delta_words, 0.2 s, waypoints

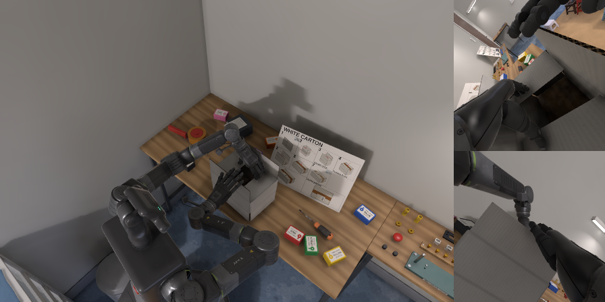R -32 1248 775, 47 69 55, 45 -72 53, 29, tips 56 104 74, 27 143 97, 4 153 102, -17 145 97, -40 123 85. L 62 1283 898, 8 99 7, -69 0 72, 96, tips 15 16 120, 21 -105 124, 4 -107 126, -13 -106 121, -28 -103 103. Base. Camera 2273, -3 78 62, 100 3 0

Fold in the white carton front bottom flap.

R left 18 down 17 away 7 tipaway 0 open 1t500500500i500500500m500500500r500500500l500500500 L left 1 down 2 away 1 tipaway 0t500501499i500499499m500498500r500500500l500499500 B500500500
